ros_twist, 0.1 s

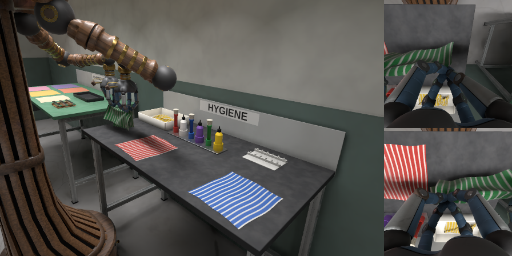R 467 -11 161, 0 0 -100, 71 71 0, 1, tips 0 -15 173, 13 -4 172, -1 6 171, -11 -1 172. L 465 175 162, 0 0 -100, -71 71 0, 0, tips 0 3 181, 15 0 172, 4 -11 174, -9 -6 183. Base. Camera -206 -1243 529, 66 67 -33, 72 -70 2

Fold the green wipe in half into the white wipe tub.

right_twist: {linear: {x: 0.068, y: -0.016, z: 0.044}, angular: {x: 0.00, y: 0.00, z: 0.00}}
right_gripper: {position: 0.000}
right_thumb: {thumb_x: 0.000, thumb_y: 0.000, thumb_z: 0.000}
right_index: {index_x: 0.000, index_y: 0.000, index_z: 0.000}
right_middle: {middle_x: 0.000, middle_y: 0.000, middle_z: 0.000}
right_ring: {ring_x: 0.000, ring_y: 0.000, ring_z: 0.000}
left_twist: {linear: {x: 0.065, y: -0.024, z: 0.044}, angular: {x: 0.00, y: 0.00, z: 0.00}}
left_gripper: {position: 0.000}
left_thumb: {thumb_x: 0.000, thumb_y: 0.000, thumb_z: 0.000}
left_index: {index_x: 0.000, index_y: 0.000, index_z: 0.000}
left_middle: {middle_x: 0.000, middle_y: 0.000, middle_z: 0.000}
left_ring: {ring_x: 0.000, ring_y: 0.000, ring_z: 0.000}
cmd_vel: {linear: {x: 0.000, y: 0.000}, angular: {z: 0.00}}
